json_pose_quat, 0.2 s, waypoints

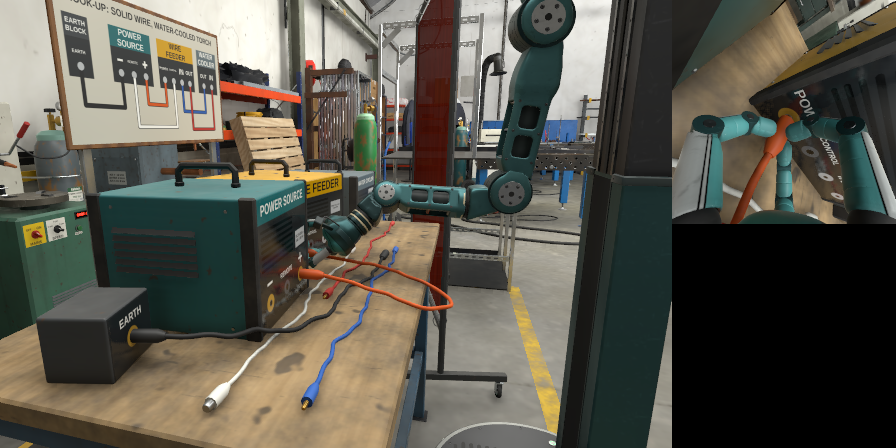R 579 54 54, 87 -18 -45, 5 -89 45, 16, tips 0 -19 136, 10 6 133, -17 10 136. Base. Camera 233 1003 344, 26 -94 -22, -96 -27 -1
{"arm": {"position": [0.579, 0.054, 0.054], "rotation": [0.186, 0.841, 0.136, 0.489], "gripper": 0.016, "thumb": [0.000, -0.019, 0.136], "index": [0.010, 0.006, 0.133], "middle": [-0.017, 0.010, 0.136]}, "base": [0.000, 0.000, 0.000]}

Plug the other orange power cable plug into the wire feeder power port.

{"arm": {"position": [0.577, 0.054, 0.052], "rotation": [0.194, 0.834, 0.132, 0.499], "gripper": 0.020, "thumb": [0.000, -0.020, 0.136], "index": [0.011, 0.007, 0.132], "middle": [-0.019, 0.011, 0.136]}}
